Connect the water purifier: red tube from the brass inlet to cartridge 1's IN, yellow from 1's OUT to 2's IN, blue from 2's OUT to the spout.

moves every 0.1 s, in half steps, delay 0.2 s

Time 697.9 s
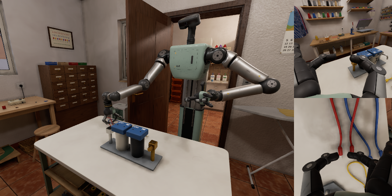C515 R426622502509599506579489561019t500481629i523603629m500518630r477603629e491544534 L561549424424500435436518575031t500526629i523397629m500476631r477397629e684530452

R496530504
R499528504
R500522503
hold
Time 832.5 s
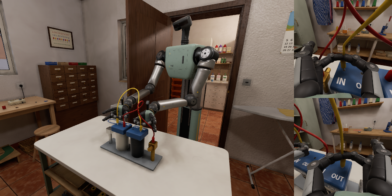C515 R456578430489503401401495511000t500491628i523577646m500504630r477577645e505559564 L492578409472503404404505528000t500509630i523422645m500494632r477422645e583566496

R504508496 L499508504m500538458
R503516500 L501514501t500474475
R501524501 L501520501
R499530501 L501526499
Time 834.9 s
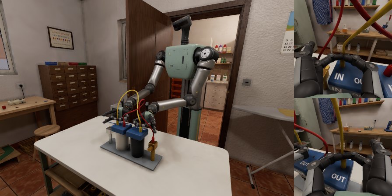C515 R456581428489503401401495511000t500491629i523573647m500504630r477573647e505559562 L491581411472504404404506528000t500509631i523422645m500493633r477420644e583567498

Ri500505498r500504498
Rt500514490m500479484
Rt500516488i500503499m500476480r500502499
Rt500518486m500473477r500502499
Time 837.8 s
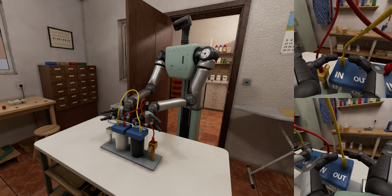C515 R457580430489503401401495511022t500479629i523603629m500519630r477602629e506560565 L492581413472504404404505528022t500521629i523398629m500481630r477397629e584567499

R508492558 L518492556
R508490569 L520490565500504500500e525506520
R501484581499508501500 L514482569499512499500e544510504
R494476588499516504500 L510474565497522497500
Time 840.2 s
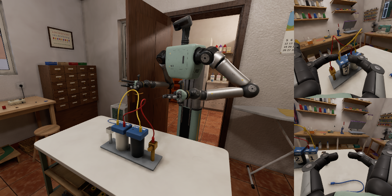C515 R458548528435500424425483564022t500479629i523603629m500519630r477602629e562558632 L528549442412500452452518586022t500521629i523397629m500481630r477397629e663539461

R500502503
R499504504
hold
hold
R501500501
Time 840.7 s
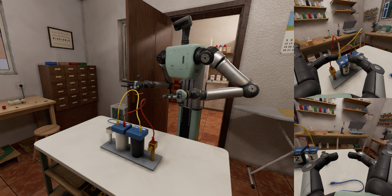C515 R458549528435500424425483564022t500479629i523603629m500519630r477602629e563558632 L528549442412500452452518586022t500521629i523397629m500481630r477397629e663539461

hold
B501499501
B505492509
B514479524
B523468537
B526464541
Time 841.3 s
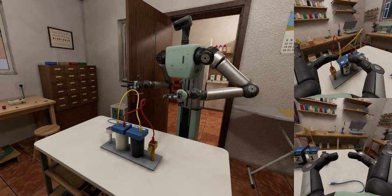C515 R457548524437500422424482562022t500479629i523603629m500519630r477602629e556558633 L529549441414499449449517585022t500521629i523397629m500481630r477397629e662539465

B523467537
B516477526
hold
hold
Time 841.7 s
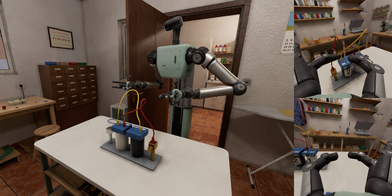C515 R440550516446500416417484553022t500479629i523603629m500519630r477602629e532558633 L521549440420500440441518579022t500521629i523397629m500481630r477397629e655539477

hold
hold
hold
hold
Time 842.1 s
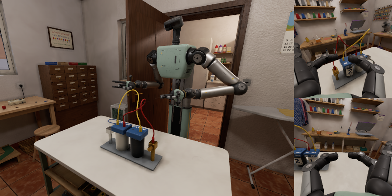C515 R445549515446500416417482553022t500479629i523603629m500519630r477602629e533558633 L526549439420499440441517579022t500521629i523397629m500481630r477397629e656539477

hold
hold
hold
hold
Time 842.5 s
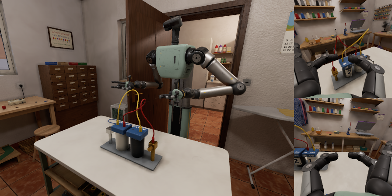C515 R442549515446500416417483553022t500479629i523603629m500519630r477602629e532558633 L523549440420500440441518579022t500521629i523397629m500481630r477397629e656539477

R489508512500504500500t500497500m500503500 L488520505504502493500t500498500m500502500
R473520524500508500500t500495500m500505500 L468544509508502485500t500496498i500502502m500507497r500502502
R457528537500516500500 L449570516513504479500t500499500i500500501m500501500r500501500
R447534544500522500500 L438588525517506472500t500496498i500501501m500506497r500501501
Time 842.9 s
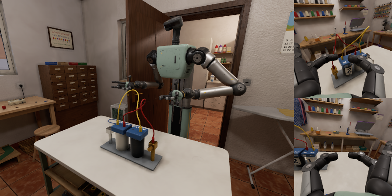C515 R441551517443500417419483556026t500478629i523603629m500521630r477602629e532558633 L521554440420506441442518580019t500520629i523398629m500483630r477397629e653542478

R445534550500524500500 L434594532519508469500t500500501i500499500m500498502r500499499
R445532553500524500500 L433592539518512471500r500497497
R447532554500526500500 L432586547517514469500r500498498e436538497
R448532556500526500500 L430582555517514469500r500498498e429538496
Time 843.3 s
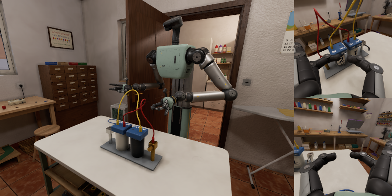C515 R428559528431500428429483568032t500475629i523603629m500524630r477602629e536558630 L507574446420530448451519585016t500518628i523399630m500484630r477399631e641552480

R451532558500526500500 L430576564517516469500m500499500r500497497
R454534558500524500500 L429572571515520471500
R465528546500518500500 L430564577512522471500
R475520531500512500500 L431556581512522471500
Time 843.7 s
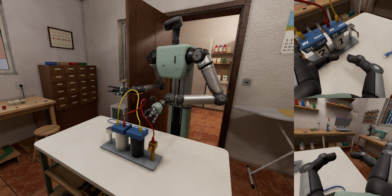C515 R417566540418500442443483580032t500475629i523603629m500524630r477602629e538559626 L491592460424553462466518592018t500519629i523398629m500483631r477400631e625561481

R487510518 L433548588511524470500e410524514
L436542590510526471500e408522523
L436538596507530471500e404520536
R504498501 L440534601504532471500e399516547
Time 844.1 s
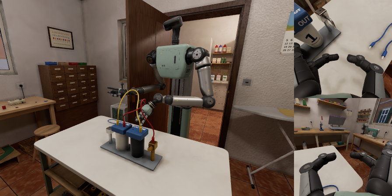C515 R413569544415500447448483583032t500475629i523603629m500524630r477602629e538560625 L476604479433571480487516598018t500519629i523398629m500483631r477400631e605566484

L444528603502534470500e396508555
L446528607500538470500
L451538604497540470500
L459546597494540473500
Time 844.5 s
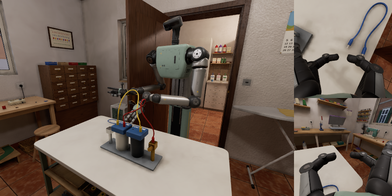C515 R413569544415500447448483583032t500475629i523603629m500524630r477602629e538560625 L463612501447585496516514598018t500519629i523398629m500483631r477400631e583568495

L474542568495528482500
L492530530497514492500
L501516511
hold
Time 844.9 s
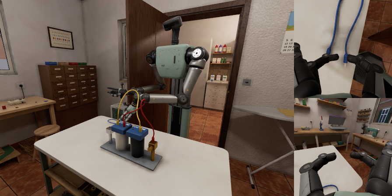C515 R413569545415500447448483583032t500475629i523603629m500524630r477602629e538560625 L456621517460592502538514591018t500519629i523398629m500483631r477400631e568565501

L503498500500500500500
hold
L501502501
L501514501
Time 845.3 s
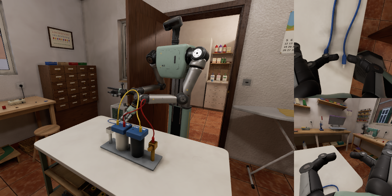C515 R413569544415500447447483583032t500475629i523603629m500524630r477602629e538560625 L457622517461592503539514591018t500519629i523398629m500483631r477400631e568565501

L503528500
L504530498
L503528500
L503524500
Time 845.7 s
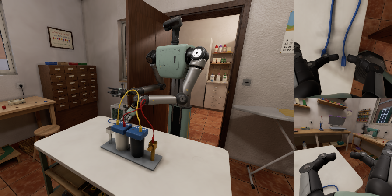C515 R413569544415500447447483583032t500475629i523603629m500524630r477602629e538560625 L457627517461592503539514591018t500519629i523398629m500483631r477400631e567565500

L501518501
L503510500
L503502500
Lt500501501
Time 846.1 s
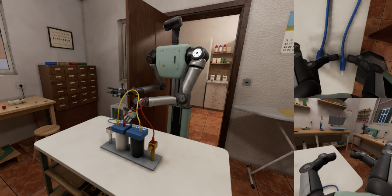C515 R413569544415500447447483583032t500475629i523603629m500524630r477602629e538560625 L456631517460592503539514591018t500518628i523398629m500483631r477400631e567565500

hold
Lt500499501m500502500r500498498
L504502498t500496501m500505500
L505502497
Lt500496501m500505500
Lt500497501m500505500
Lt500497500m500505500
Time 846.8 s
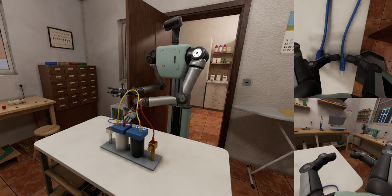C515 R413569545415500447447483583032t500475629i523603629m500524630r477602629e538560625 L457631517460592503539514591011t500515628i523398629m500487631r477400632e567565500

Lt500497500m500505500
Lt500497498i500501501m500507496r500498498
Lt500487491i500504504m500523483r500501500
Lt500478483i500506505m500533469r500503502
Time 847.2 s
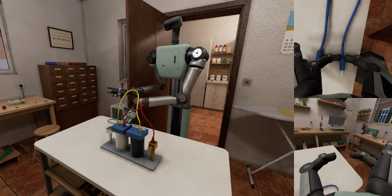C515 R413569544415500447447483583032t500475629i523603629m500524630r477602629e538560625 L457631517460592503539514591005t500513629i523398629m500490631r477400632e567565500

Lt500477482i500506505m500534466r500505504
Li500506505r500504503
Lt500479484i500506505m500533469r500503502
L501496499t500481487i500507505m500530474r500504503
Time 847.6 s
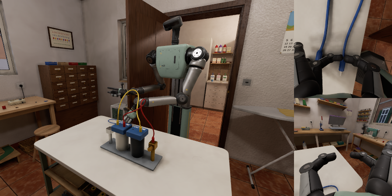C515 R413569544415500447447483583032t500475629i523603629m500524630r477602629e538560625 L457631517461592503539514591000t500510627i523403634m500493629r477407637e567565499

L503474497i500507505e500500497
L503444497501498501500t500479483m500533469e504502501
L501410493506496505500t500481486i500505503m500530474r500501501e514508515
L502388489512492511500t500483489i500505503m500527479r500503502e519512533
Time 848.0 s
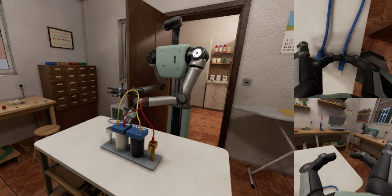C515 R413569544415500447447483583032t500475629i523603629m500524630r477602629e538560625 L457628516461592502538514591000t500510628i523410640m500493630r477411640e568565499

L502378480518484519500t500486491m500523483
L503378476524476527500t500484489i500503501m500526480r500501500
L502390470527472532500t500481486i500501501m500529475r500499499e534510546
L502398467528472535500t500479483i500501500m500532470e532508531
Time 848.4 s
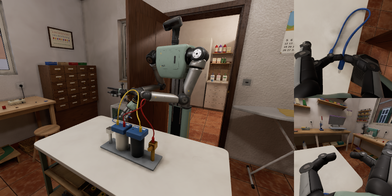C515 R413569544415500447447483583032t500475629i523603629m500524630r477602629e538560625 L456604513450586508529508595000t500510629i523415642m500493631r477414642e574568509

L502404467525472535500t500477481i500501500m500534466r500496497
L501408469525472535500t500475478i500499499m500536461
L497410470523472537500i500501500
R503498497 L497406468522472538500i500503501
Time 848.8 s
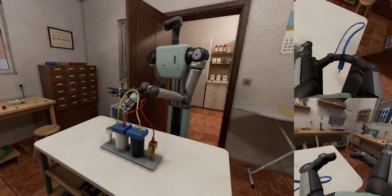C515 R413569544415500447447483583032t500475629i523603629m500524630r477602629e538560625 L456582506428569510508493599000t500509629i523417643m500493632r477417644e580569517

R506496476499494499500 L496402465522472538500e526504501
R511494448498486496500 L494398465521472537500i500504502e522504485
R522494418497474495500 L492392464519472538500m500537460e510502501
R532494397497464492500 L489390464518474537500e500500500
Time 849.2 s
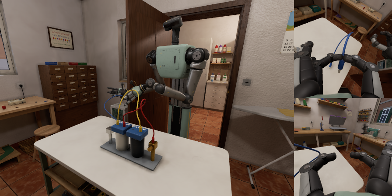C515 R414569541417500444445484582032t500475629i523603629m500524630r477602629e536561624 L454560499411545503491475596000t500509629i523420644m500493632r477417644e585570518

R542496393496460489500 L488386465515474537500e488498492
R550496395496456489500 L486382464514474536500e478498483
R556496400498456487500 L488384462514476536500t500475477e468496469
R559496406498456487500 L486384461512476535500e459492456
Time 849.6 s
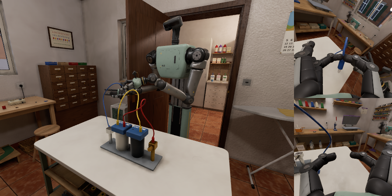C515 R421568518435504424424490565032t500475629i523603629m500524630r477602629e524564624 L451536491403520489481459589000t500509629i523422645m500493632r477417644e582570517

R564494410499456489500 L486388461511476533500e449488452
R563494414501458487500 L486392464510478531500e443482444
R551492427499464489500 L488408471509482526500e448478438
R535492445501474493500 L492432479505488518500e459482459
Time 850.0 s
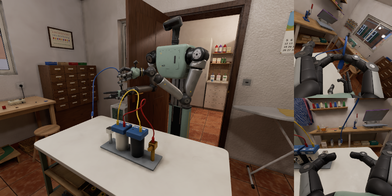C515 R435567497463507407407499537032t500475629i523603629m500524630r477602629e509566622 L447510482404497473478447582000t500509629i523422645m500493632r477417644e572567506

R520494472 L499466489502494510500t500476479i500501500m500536462e478492486
R509496492500496500500 L504486498t500478482i500503501m500534468r500496498e493498499
Lt500481485i500505502m500530473r500499499
R504496501 Lt500484488i500506502m500526479
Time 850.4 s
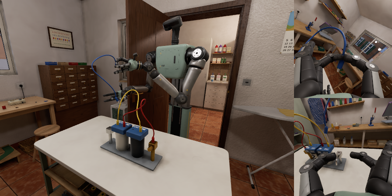C515 R441567487478509403403504523032t500475629i523603629m500524630r477602629e502566619 L445499478407488465479441578000t500509630i523423645m500493632r477417644e566565501

Lt500486490i500503501m500523483r500499499
Li500499500r500501500
R501498499 Li500496499r500502501
R503496497 L504498498
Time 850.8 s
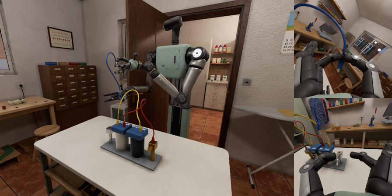C515 R441567487478509403403503523032t500475629i523603629m500524630r477602629e502566618 L445498478407488465479441578000t500509630i523428647m500493633r477416643e566565501

Li500498499r500503501
Lr500502501
Li500499499
Lr500502501
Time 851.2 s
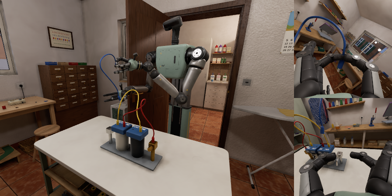C515 R441566487478509403403503523032t500475629i523603629m500524630r477602629e502566618 L445498478407487465479441578000t500509630i523424646m500493633r477419644e566565501

Lr500501500
hold
Li500499500r500501500
Lr500502501
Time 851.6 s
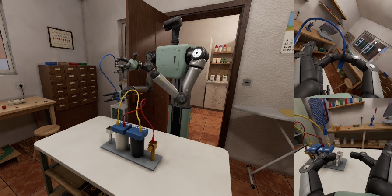C515 R441566487478509403403503523032t500475629i523603629m500524630r477602629e502566618 L445498478407488465479441578000t500509630i523423645m500493633r477421645e566565501

hold
hold
hold
hold
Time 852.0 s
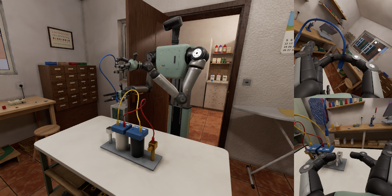C515 R441566487478509403403503523032t500475629i523603629m500524630r477602629e502566618 L445498478407488465479441578000t500509630i523422645m500493633r477422645e566565501

hold
hold
hold
hold
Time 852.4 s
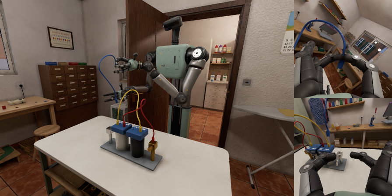C515 R441566487478509403403503523032t500475629i523603629m500524630r477602629e502566618 L445498478407488465479441578000t500509630i523422645m500493633r477423646e566565501

hold
hold
hold
hold
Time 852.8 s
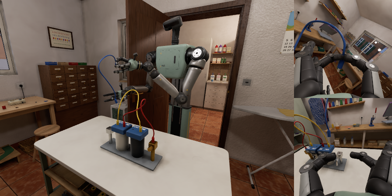C515 R441566487478509403403503523032t500475629i523603629m500524630r477602629e502566618 L445498478407488465479441578000t500509630i523422645m500493633r477423646e566565501

hold
hold
hold
hold
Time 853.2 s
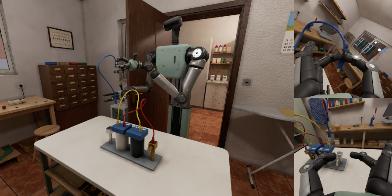C515 R441566487478509403403503523032t500475629i523603629m500524630r477602629e502566618 L445498478407488465479441578000t500509630i523422645m500493633r477423646e566565501

hold
hold
hold
hold
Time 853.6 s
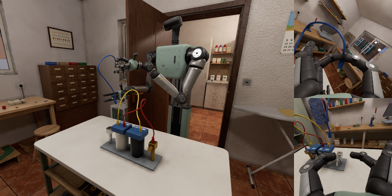C515 R441566487478509403403503523032t500475629i523603629m500524630r477602629e502566618 L445498478407488465479441578000t500509630i523422645m500493633r477423646e566565501

hold
hold
hold
hold
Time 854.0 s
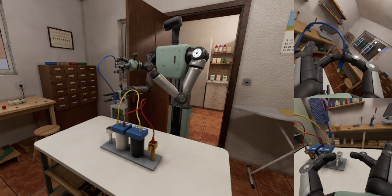C515 R441566487478509403403503523032t500475629i523603629m500524630r477602629e502566618 L445498478407488465479441578000t500509630i523422645m500493633r477423646e566565501

hold
hold
hold
hold
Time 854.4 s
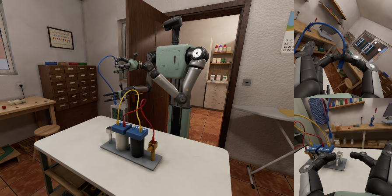C515 R441566487478509403403503523032t500475629i523603629m500524630r477602629e502566618 L445498478407488465479441578000t500509630i523422645m500493633r477423646e566565501

hold
R507494483500498500500t500503500m500498500
R511488464t500502500m500499500
R514482445501496499500t500508497i500499501m500490496r500497502
R517478432501494499500t500501500i500500499m500499500r500501500
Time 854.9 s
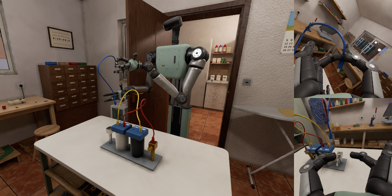C515 R441566484479509403402504522030t500476629i523603629m500523630r477602629e501567615 L445498478407488465479441578000t500509630i523422645m500493633r477423646e566565501

R520476427499494499500t500502499i500499500m500495498r500501500
R521476425499494499500t500509496i500498502m500485493r500498502
R517480430501496499500t500499501i500502498m500499501r500500501
R512482436501496499500i500503497m500505503r500500499
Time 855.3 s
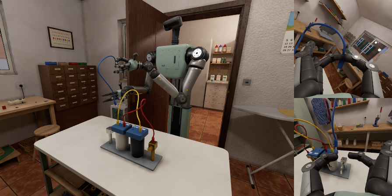C515 R445561469483509402402505518022t500479628i523599632m500518629r477603629e497569602 L445499478407488465479441578000t500509630i523422645m500493633r477423646e566565501

R507490447i500504496r500503497
R502496459
R500498470i500503498
R499498480
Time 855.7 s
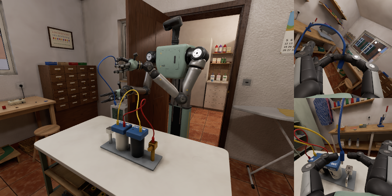C515 R446559456485509402401506515023t500479629i523599633m500519630r477602629e494569591 L445499478407488465479441578000t500509630i523422645m500493633r477423646e566565501

R501500490i500504496
hold
Ri500502498
hold
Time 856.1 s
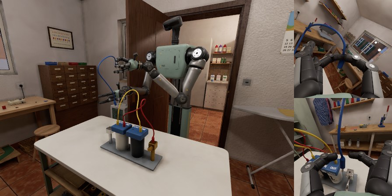C515 R446559452485509402401506515025t500478629i523601630m500521630r477603629e494569588 L445498478407488465479441578000t500509630i523422645m500493633r477423646e566565501

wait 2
R503498503
hold
R503498503
hold
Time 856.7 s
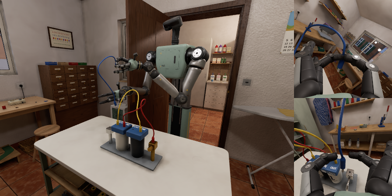C515 R446559452485509402401506516025t500478629i523603629m500521630r477603629e494569588 L445499478407488465479441578000t500509630i523422645m500493633r477423646e566565501

hold
R501502499t500502500m500498500
R500508497t500505500m500495500
R501508499
R503504500t500504500m500495500
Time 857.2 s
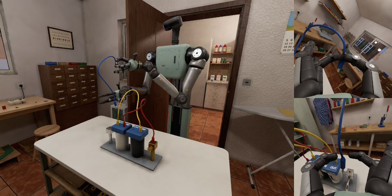C515 R446560452485509402401506516024t500478629i523603629m500520630r477603629e494569588 L445498478407488465479441578000t500509630i523422645m500493633r477423646e566565501

R503500500t500503500m500495500
Rt500503500m500495500
Rt500503500m500495500
Rt500504500m500495500
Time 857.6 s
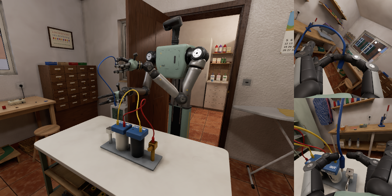C515 R446561452485509402401506515013t500483629i523603629m500514631r477603629e494569588 L445498478407488465479441578000t500509630i523422645m500493633r477423646e566565501

Rt500504500m500495500
Rt500504500m500495500
Rt500505500m500495500
Rt500504497i500499501m500493496r500499501
